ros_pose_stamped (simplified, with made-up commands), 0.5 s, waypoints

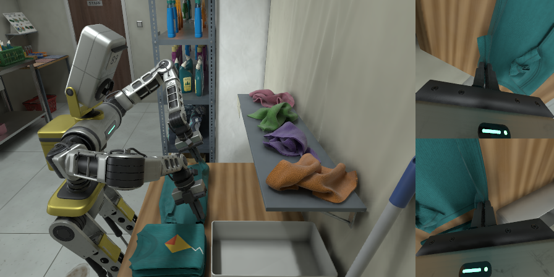R 451 -189 875, 37 -21 -90, 93 1 38, 4. L 432 106 933, 38 7 -92, -92 -3 -38, 5. Base. Camera 497 -945 1559, -2 89 -45, 100 2 -1
right_pose: {position: {x: 0.4515, y: -0.1893, z: 0.8752}, orientation: {x: 0.700, y: 0.679, z: 0.062, w: 0.210}}
right_gripper: {position: 0.0040}
left_pose: {position: {x: 0.4321, y: 0.1060, z: 0.9334}, orientation: {x: -0.708, y: 0.678, z: -0.116, w: 0.158}}
left_gripper: {position: 0.0049}
base: {forward: 0.0000, left: 0.0000, turn_left: 0.000}

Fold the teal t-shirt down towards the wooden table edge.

right_pose: {position: {x: 0.4380, y: -0.1893, z: 0.8726}, orientation: {x: 0.697, y: 0.668, z: 0.097, w: 0.242}}
right_gripper: {position: 0.0067}
left_pose: {position: {x: 0.3971, y: 0.1056, z: 0.9175}, orientation: {x: -0.751, y: 0.615, z: -0.141, w: 0.196}}
left_gripper: {position: 0.0068}
base: {forward: -0.0001, left: 0.0000, turn_left: 0.001}
